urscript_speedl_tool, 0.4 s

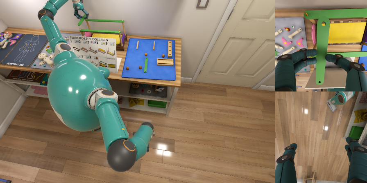R 8 960 204, 0 100 1, -3 -1 100, 126, tips 0 -75 146, 12 74 147, -12 74 147. L -526 728 1202, 1 100 0, 97 -1 -23, 18, tips 0 18 129, 12 -17 130, -12 -17 130. Base. Camera 1024, -5 86 51, 100 5 0

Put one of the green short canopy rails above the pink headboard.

speedl(in_tool([0.000, 0.000, 0.000, 0.00, 0.00, 0.00]), a=5) # right
rq_move(0) # right
set_thumb([0.000, 0.000, 0.000]) # right
set_index([0.000, 0.000, 0.000]) # right
set_middle([0.000, 0.000, 0.000]) # right
speedl(in_tool([0.069, -0.047, 0.092, -0.03, 0.00, -0.17]), a=5) # left
rq_move(248) # left
set_thumb([0.000, 0.000, 0.000]) # left
set_index([0.000, 0.000, 0.000]) # left
set_middle([0.000, 0.000, 0.000]) # left
set_base([0.000, 0.000, 0.000])
